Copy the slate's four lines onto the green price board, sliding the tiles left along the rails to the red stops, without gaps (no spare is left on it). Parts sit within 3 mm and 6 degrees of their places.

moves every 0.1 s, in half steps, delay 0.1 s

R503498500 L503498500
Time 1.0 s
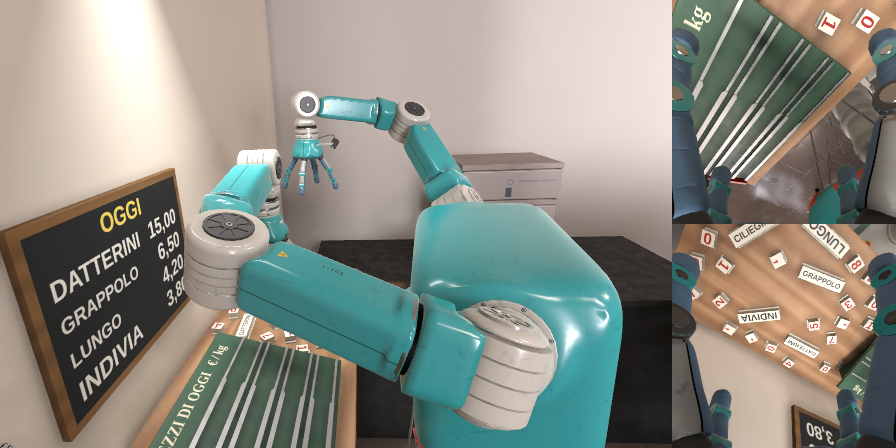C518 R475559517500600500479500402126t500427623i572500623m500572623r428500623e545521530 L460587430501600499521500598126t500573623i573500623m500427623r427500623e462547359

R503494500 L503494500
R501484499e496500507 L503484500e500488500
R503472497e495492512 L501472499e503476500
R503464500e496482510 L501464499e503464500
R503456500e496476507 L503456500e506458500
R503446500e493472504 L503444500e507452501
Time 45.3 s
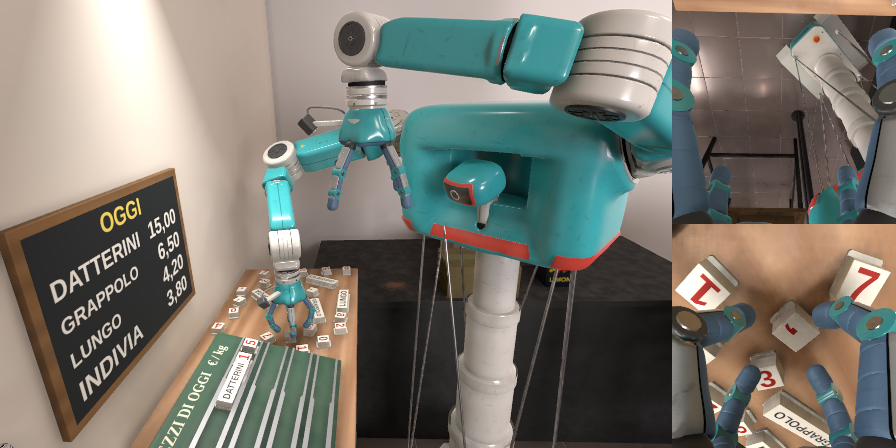C518 R463635460500600500479500598054t500466623i533500623m500534623r466500623e458545522 L507539398501600500432500573126t500573623i573500623m500427623r427500623e568499362

hold
R499508504500498500500t500503500i497500500m500496500r504500500e500500497
R496520507t500511500i489500500m500488500r511500500e501506496
R496526507500498500500i489500500m500488500r511500500
R499526507500496500500t500511500i489500500m500488500r512500500
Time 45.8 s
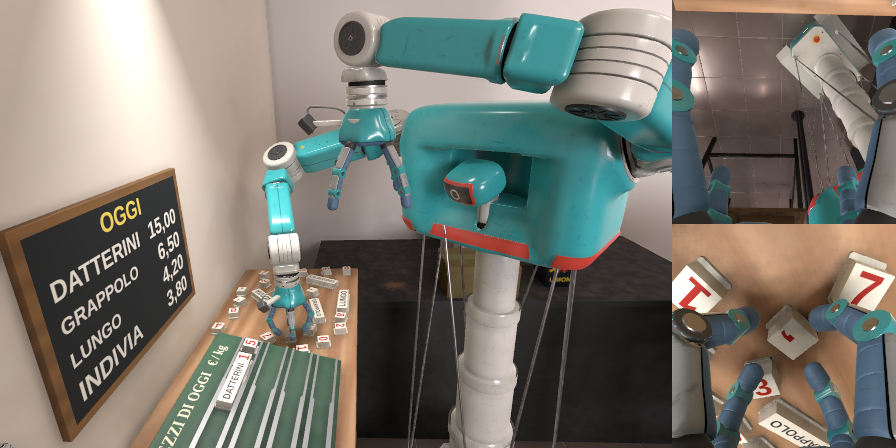C518 R462638461500600500478500597042t500472623i529500623m500528623r471500623e458545522 L507539398501600500432500573126t500573623i573500623m500427623r427500623e568498362

R499516504500498500500t500511500i488500500m500488500r512500500
Rt500509500i490500500m500494500r510500500
R499498501t500504500i495500500m500494499r505500500
Rt500501499i497500499
R497500503t500505497i492500496m500490496r506500497
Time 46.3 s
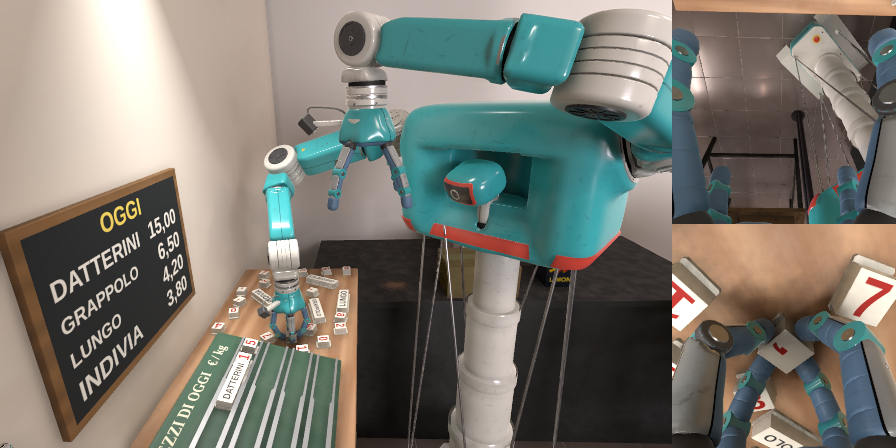C518 R461641461500600500477500597024t500482624i520500624m500519624r482500624e458547521 L507539398501600500432500573126t500573623i573500623m500427623r427500623e568498362

Rt500509495i487500493m500485493r511500494
Rt500511495i485500492m500484492r513500493
Rt500510496i486500493
Rt500507498i490500496m500488495r508500497
hold
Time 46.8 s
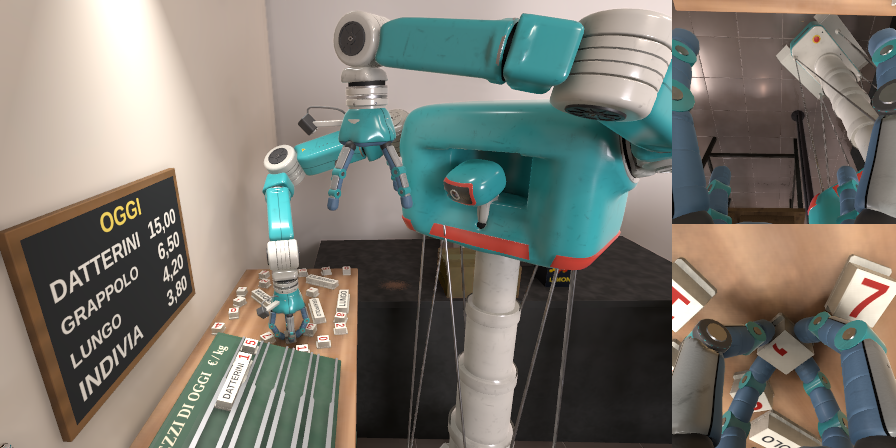C518 R461641461500600500477500597023t500482623i518500623m500519624r484500623e458547521 L507539398501600500432500573126t500573623i573500623m500427623r427500623e568498362

R500496500t500507497
R500486500r508500496
R499474499
R496464496499498501500
R493458493499494501500
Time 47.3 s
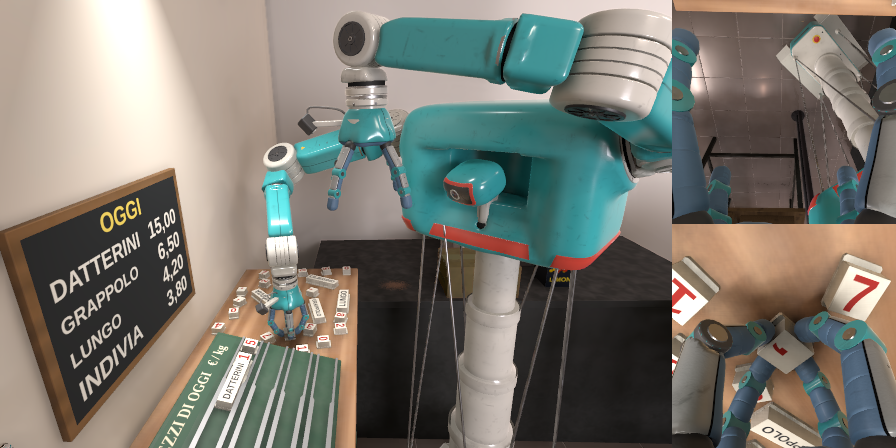C518 R461638461500600500476500597023t500482623i519500623m500519624r483500623e458546522 L507539398501600500432500573126t500573623i573500623m500427623r427500623e568498362

R487456491500478506500
R485458486503460511500
R482462484506442517500
R479466481508428521500
R477470478511422521500
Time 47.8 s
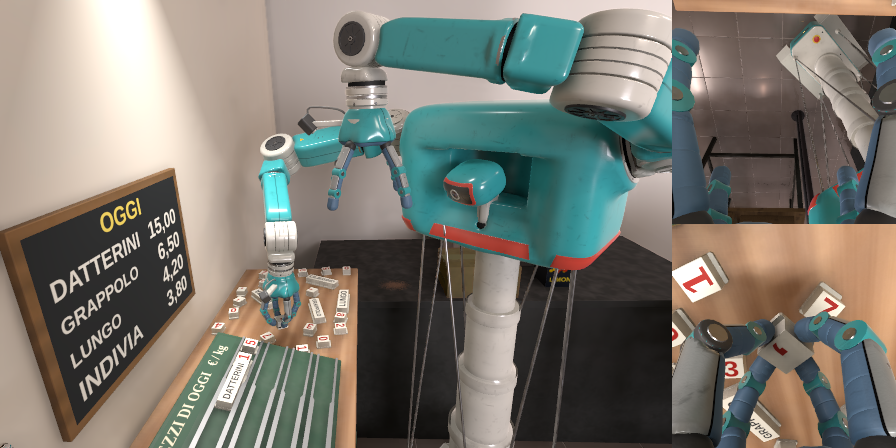C518 R456628458490599501444493583023t500482623i519500623m500519624r483500623e456539520 L507539398501600500432500573126t500573623i573500623m500427623r427500623e568498362

R475474474515420522500e493478463
R478480471518422522500e494480456
R478484468519426521500
R478490465519438518500
R480494465516454515500
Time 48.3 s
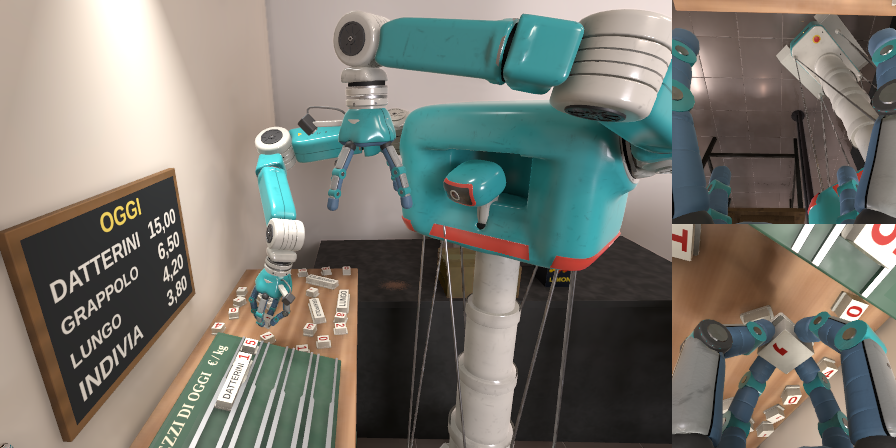C518 R449622450469595502408469523023t500482623i519500623m500519624r483500623e455534511 L507539398501600500432500573126t500573623i573500623m500427623r427500623e568499362

R489498471509474508500
R495500476503490503500m501487495
R498500487m501487495
R500498497500500500500m501488495
Rm501488494
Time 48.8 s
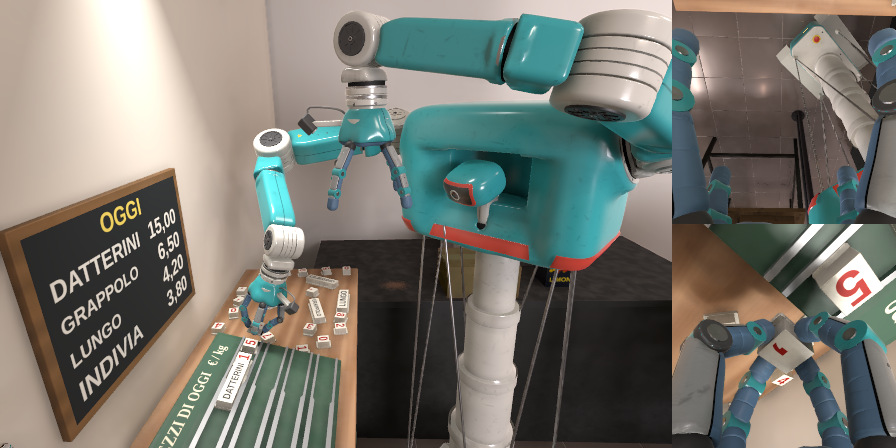C518 R446623443464593502407464505023t500482623i519500623m500518624r483500623e455535503 L507539398501600500432500573126t500573623i573500623m500427623r427500623e568499362

hold
R503498500
R501500493m501488495
R501502484m501488495
R499504475499500501500m501488495
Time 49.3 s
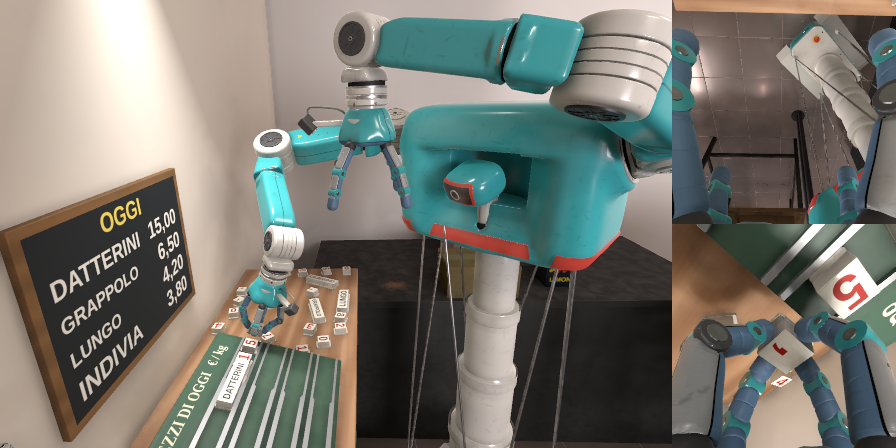C518 R446623442464593502407464506023t500482623i519500623m500518624r483500623e455535502 L507539398501600500432500573126t500573623i573500623m500427623r427500623e568499362

R497504470m501488495
R500502467m501488495
R502500466m502488495
R502500466500500494500m502488495r507500497
R500500467500500489500m502488495
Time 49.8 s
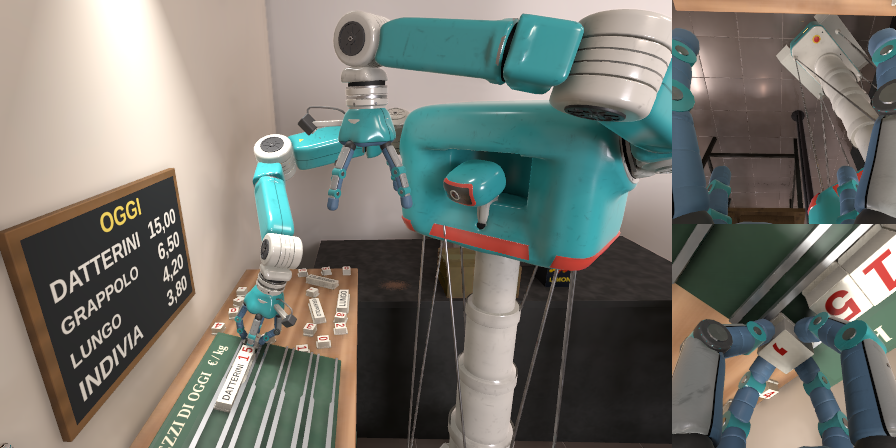C518 R446624433464593502407464506023t500482623i519500623m500519624r483500623e456538495 L507539398501600500432500573126t500573623i573500623m500427623r427500623e568499362

R498500476499500486500m502487494
R495500482499500486500t500508496i489500495m502486493r509500496
R498500490t500509496i488500495m502485493r511500495
Rt500510495i487500494m502483492r512500494
Rm502484492
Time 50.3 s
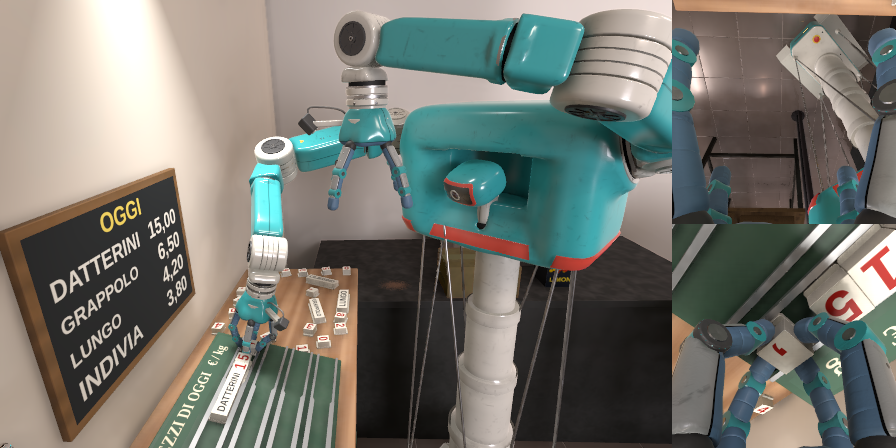C518 R445624428473596501404473506022t500482623i518500623m500518624r483500623e457539491 L507539399501600500432500573126t500573623i573500623m500427623r427500623e568499362

Rm502484492
Rt500507497i490500496m501488495r509500496
R502502504t500502499i497500499m500496499r503500499
R502500507t500499500i501500500m500501500r499500500
R500500508t500498500i502500500m500502500r498500500
R500498508t500497500i503500500m500503500r497500500
R502496507t500496500i504500500m500504500r496500500
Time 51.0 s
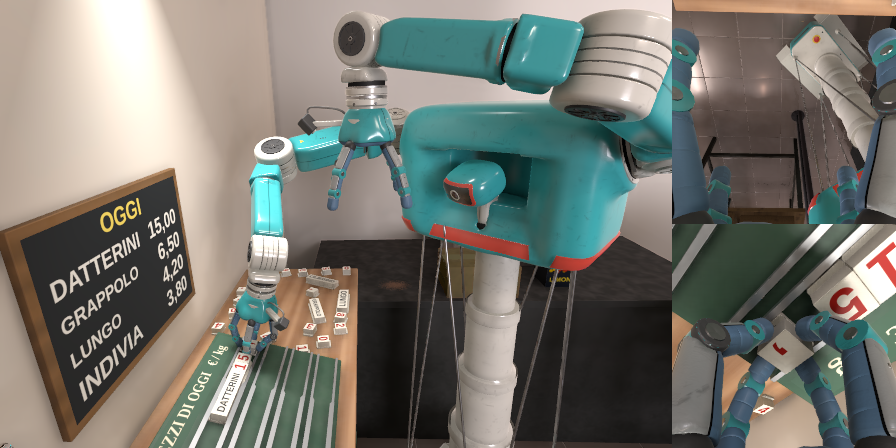C518 R445625429473596501404473506025t500481623i520500624m500520624r482500623e457539492 L507539398501600500432500573126t500573623i573500623m500427623r427500623e568499362

R503490506t500488500i512500500m500513499r488500500
R510480507t500488500m500513499r487500500
R520474511m500510500
R545476528500498494500m500505500
R570482546501494490500
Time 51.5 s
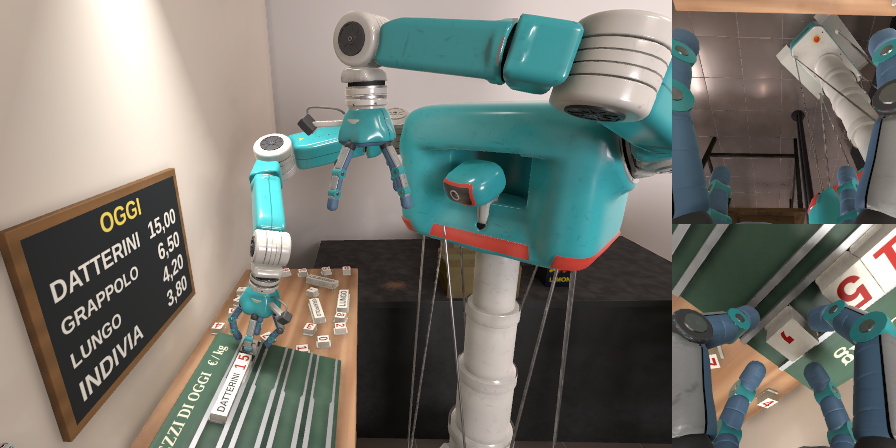C518 R447622431473596501404473506050t500468623i531500624m500532623r470500623e457536494 L507539398501600500432500573126t500573623i573500623m500427623r427500623e568499362

R584500556502490486500
R589518560502488480500
R587530562501486476500
R583538561501484476500e501518534
R571542553501486482500
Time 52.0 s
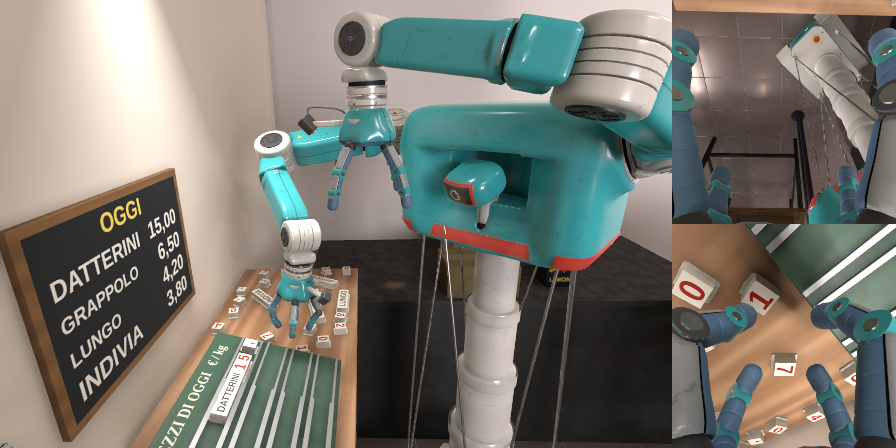C518 R469624445488599500401488496053t500467623i533500624m500533623r467500623e455537505 L507539398501600500432500573126t500573623i573500623m500427623r427500623e568499362

R558540540501490484500
R538534527500494489500
R520524513
R509512505
hold
